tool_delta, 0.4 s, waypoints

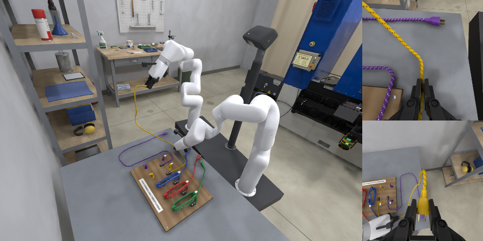R -160 428 999, -52 81 -27, -46 0 89, 23. L 38 823 877, -40 79 47, 75 0 66, 6. Camera 858, 4 56 82, 100 -8 0

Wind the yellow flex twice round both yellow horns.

R585523447495510507477 L562487504500500500494
